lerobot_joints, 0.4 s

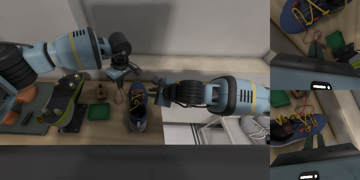R joints 89 46 -87 128 -142 57 9, 463 -75 917, 50 46 -73, 86 -25 44, 14. L joints 108 18 -93 87 -93 92 -64, 503 72 925, -5 9 -99, -72 68 10, 4. Torso joints 446. Base. Head 0 54. Camera 164 0 1350, 59 0 -81, 0 -100 0
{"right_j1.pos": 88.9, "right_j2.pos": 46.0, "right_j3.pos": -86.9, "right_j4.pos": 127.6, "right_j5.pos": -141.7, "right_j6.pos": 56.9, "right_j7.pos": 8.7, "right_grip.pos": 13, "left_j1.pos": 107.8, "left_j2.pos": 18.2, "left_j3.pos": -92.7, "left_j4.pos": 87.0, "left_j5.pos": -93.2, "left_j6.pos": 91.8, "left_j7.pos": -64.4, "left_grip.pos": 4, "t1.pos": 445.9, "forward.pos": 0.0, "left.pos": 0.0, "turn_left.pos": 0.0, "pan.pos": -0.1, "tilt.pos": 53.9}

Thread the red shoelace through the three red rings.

{"right_j1.pos": 88.3, "right_j2.pos": 45.3, "right_j3.pos": -87.0, "right_j4.pos": 126.7, "right_j5.pos": -143.0, "right_j6.pos": 56.6, "right_j7.pos": 8.8, "right_grip.pos": 13, "left_j1.pos": 106.9, "left_j2.pos": 1.3, "left_j3.pos": -94.0, "left_j4.pos": 60.5, "left_j5.pos": -91.3, "left_j6.pos": 96.7, "left_j7.pos": -63.7, "left_grip.pos": 0, "t1.pos": 445.9, "forward.pos": 0.0, "left.pos": 0.1, "turn_left.pos": 0.0, "pan.pos": -0.1, "tilt.pos": 53.9}
